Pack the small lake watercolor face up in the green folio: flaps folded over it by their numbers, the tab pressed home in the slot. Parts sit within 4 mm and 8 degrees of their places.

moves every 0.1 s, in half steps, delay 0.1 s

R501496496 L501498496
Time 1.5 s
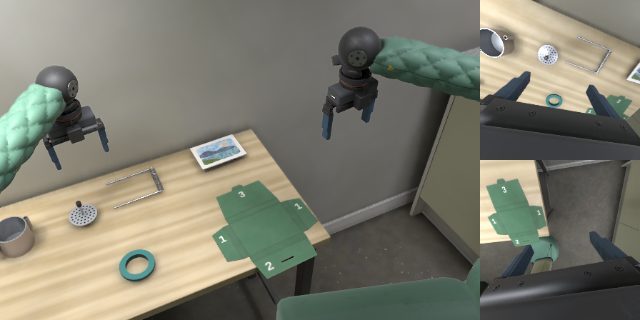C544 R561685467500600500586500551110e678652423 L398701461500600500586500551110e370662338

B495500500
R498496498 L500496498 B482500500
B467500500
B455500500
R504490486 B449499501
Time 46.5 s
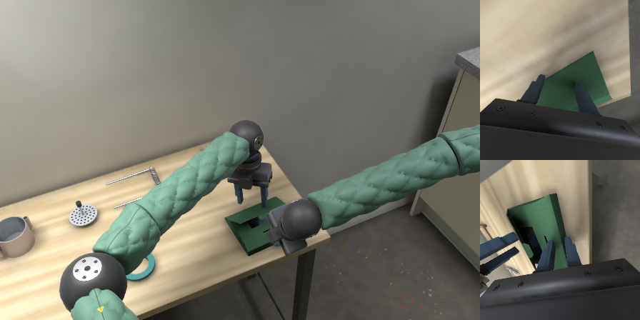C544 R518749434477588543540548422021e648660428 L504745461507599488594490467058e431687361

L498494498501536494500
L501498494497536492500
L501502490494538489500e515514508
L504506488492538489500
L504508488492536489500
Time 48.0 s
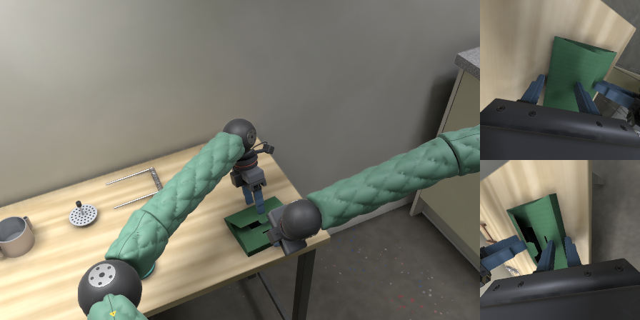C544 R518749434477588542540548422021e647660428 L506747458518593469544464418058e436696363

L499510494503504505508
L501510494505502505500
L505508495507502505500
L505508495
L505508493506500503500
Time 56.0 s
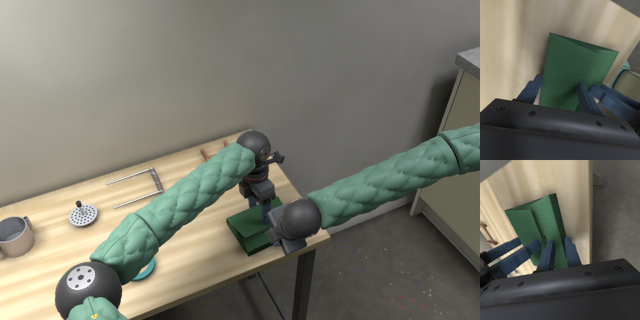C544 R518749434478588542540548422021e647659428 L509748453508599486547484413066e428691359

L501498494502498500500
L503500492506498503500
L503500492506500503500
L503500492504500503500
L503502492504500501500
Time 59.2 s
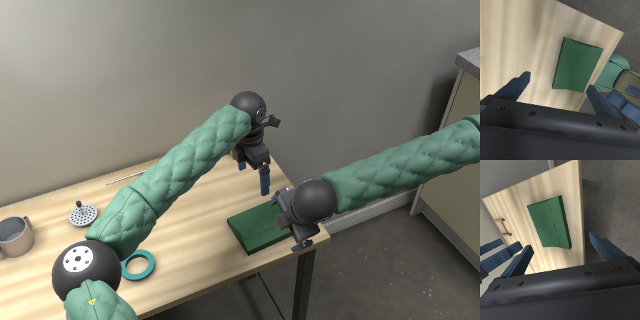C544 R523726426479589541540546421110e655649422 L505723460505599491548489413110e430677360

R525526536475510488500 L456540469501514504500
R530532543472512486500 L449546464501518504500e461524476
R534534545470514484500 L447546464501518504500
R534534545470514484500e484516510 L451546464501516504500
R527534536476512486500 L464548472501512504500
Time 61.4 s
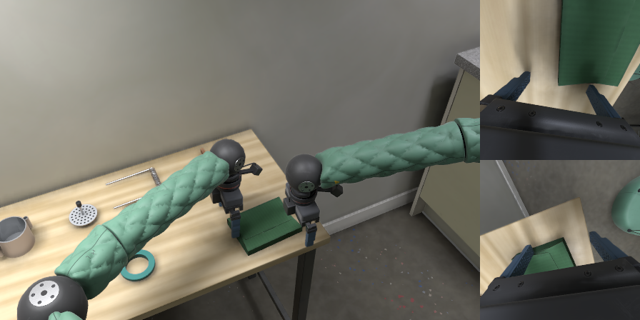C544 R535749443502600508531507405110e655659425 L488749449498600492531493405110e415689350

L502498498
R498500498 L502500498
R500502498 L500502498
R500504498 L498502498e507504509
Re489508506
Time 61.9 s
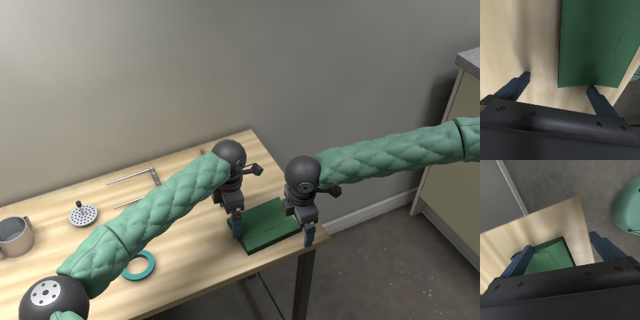C544 R534750443502600508531507405110e654658426 L488749449498600492531493405110e415690351

R502502498498500500500 L496502497500500500500
R504502499 L495502495
R504502499 L495502493
R506502499 L493502493
R506502499 L493502493
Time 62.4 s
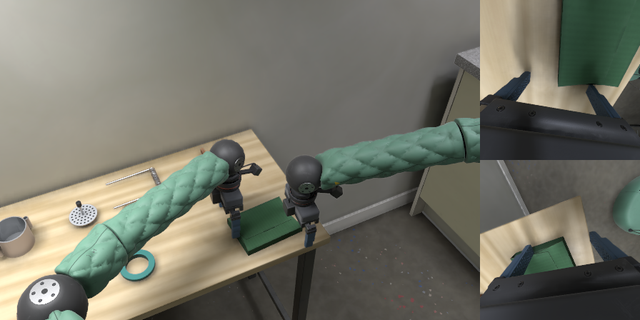C544 R535750443501600509531508405110e655659425 L488749449498600492531493405110e415688350

R508502501 L495502493
L495502495
R504502499
hold
hold
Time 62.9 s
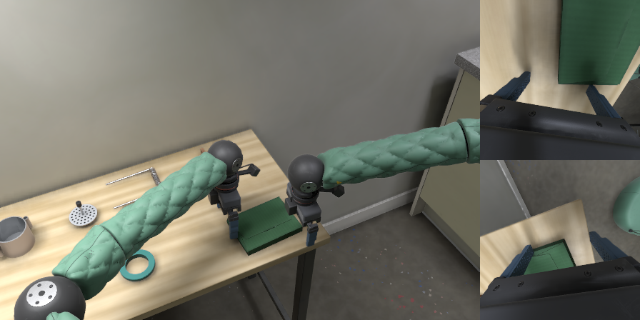C544 R536750444501600509531508405110e656659425 L486749448498600492531492405110e414688350

hold
hold
L499500496
R501498496 L499498496
R501494496 L500494498
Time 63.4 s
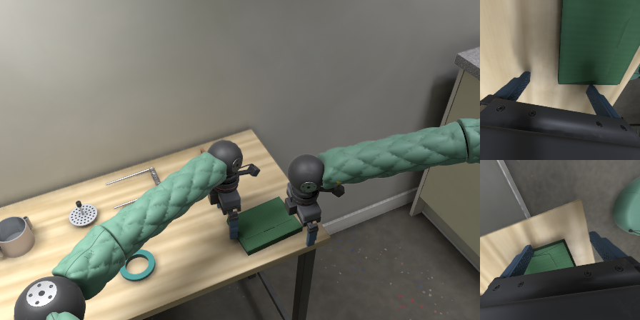C544 R536750444501600509531508405110e656659425 L486750448498600492531492405110e414688350

R501490496 L500488498
R501486496 L501486496
L501488496
R501492496 L501492496
hold
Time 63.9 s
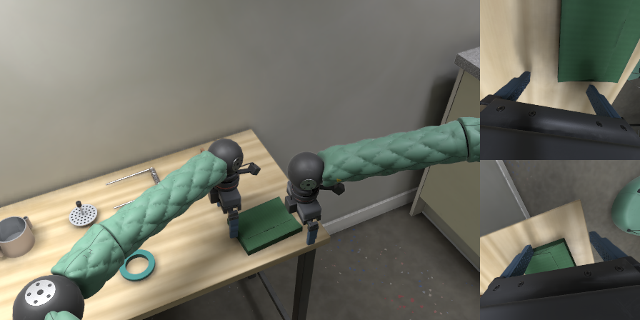C544 R536748444502600508531507405110e656659425 L486748448498600492531493405110e413687350

hold
R498496498
R498496498
hold
R498500498 L502500500
R495502495 L504504501
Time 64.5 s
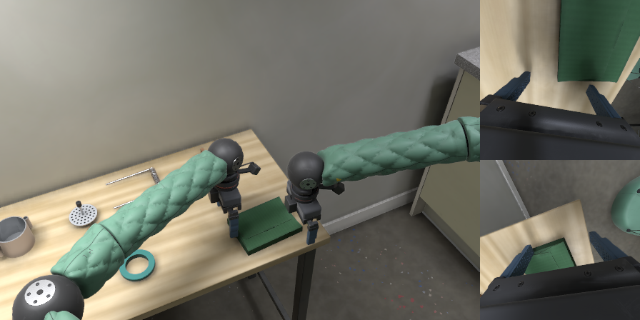C544 R536748444502600507531507405110e656659425 L487748448498600492531493405110e413687350

R495504495 L504506501
R495504495 L504506501
R497504495 L502504498
R498504498 L500502498
R502502498 L499502496
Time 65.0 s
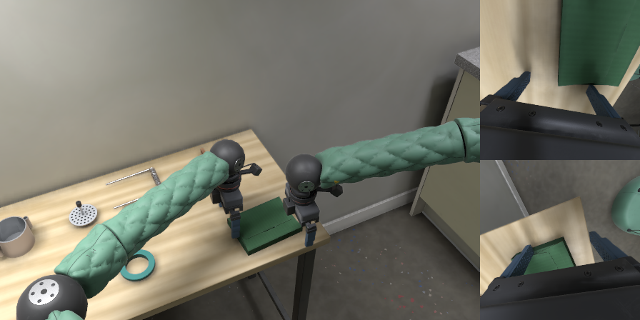C544 R535749443502600508531507405110e655659425 L488749449498600492531493405110e415688350

R504502501 L497502495
R506502501 L493502495
R508502501 L491504493
R508502501 L491504493
R508502501 L493504495
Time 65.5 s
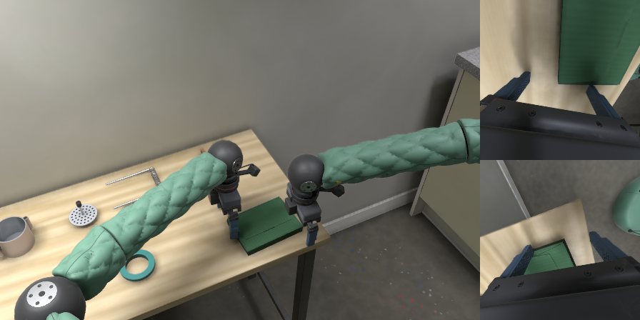C544 R536750444501600508531508405110e656660425 L486750448498600492531492405110e414689350

hold
L498502498502500500500
R497500495 L502500498
R495498495 L504500501
R493498495 L506500501
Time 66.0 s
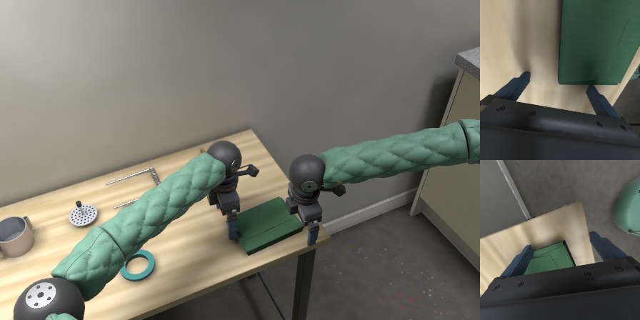C544 R536750444501600508531507405110e656660425 L486750448499600491531492405110e413689349

R495498495 L504498501
R497496495 L502496500
R499492496e487496504 L500492498
hold
hold
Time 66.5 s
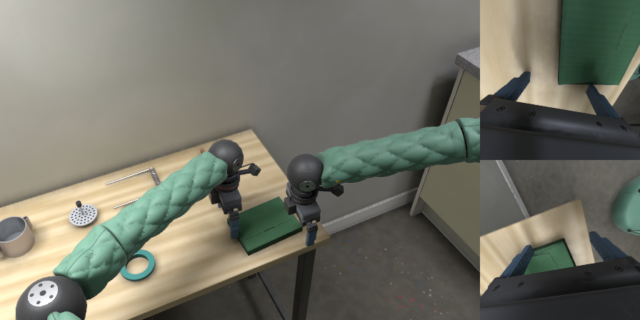C544 R536749444502600508531507405110e655659425 L487749449498600492531492405110e414689350

hold
hold
R500484498 L498484498
R500470500 L498470498
R502456498 L499456496
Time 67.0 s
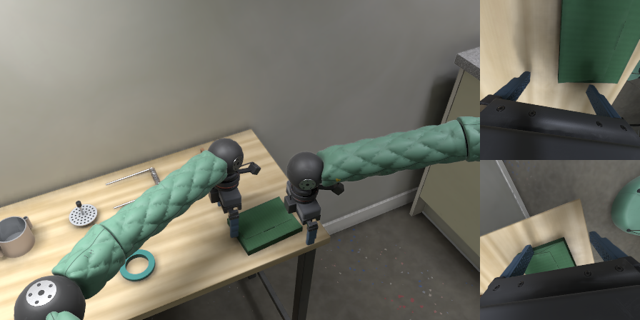C544 R536747444502600507531507405110e656658425 L487747449498600492531493405110e414688350

R502450498502500500500 L499452494
R502454498 L497454495
R502462498e494488499 L496462497
R500474498 L498474498
R500480498 L498480498
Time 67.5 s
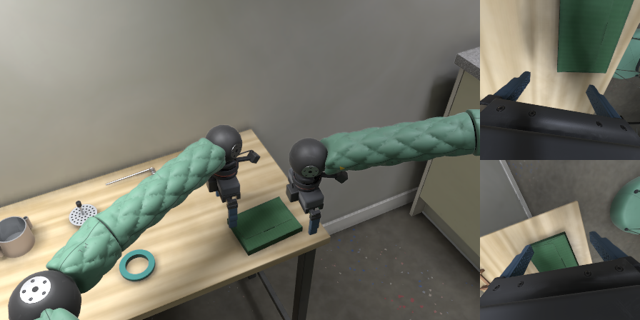C544 R536737444502600508531507405110e658655423 L486737448498600492531493405110e413683349

R500490498 L498488498
R500492498
L501496496
hold
hold
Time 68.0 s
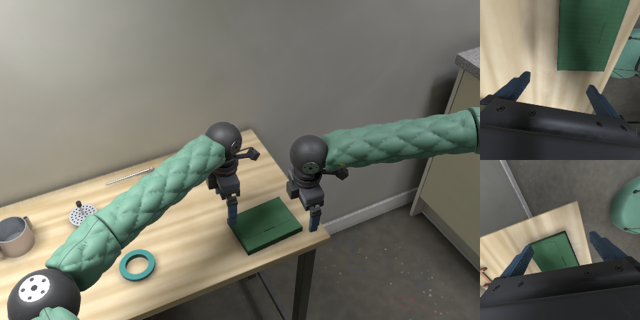C544 R536735444502600508531507405110e658654422 L486735448498600492531493405110e413682349

hold
hold
hold
hold
hold
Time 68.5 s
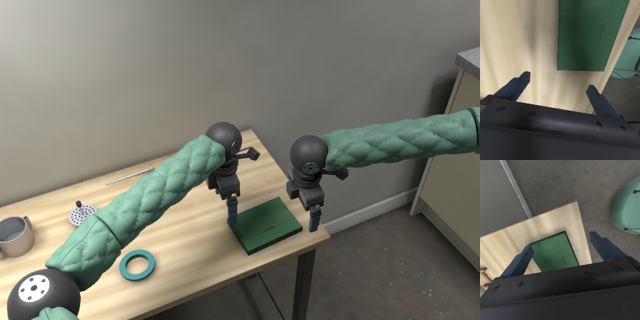C544 R536735444502600508531507405110e658654422 L486735448498600492531493405110e413682349

hold
hold
hold
hold
hold
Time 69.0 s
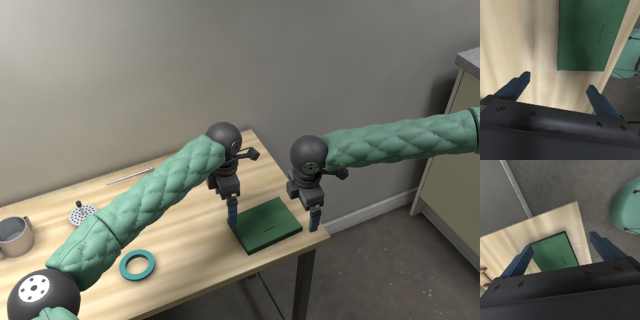C544 R536735444502600508531507405110e658654422 L486735448498600492531493405110e413682349

done
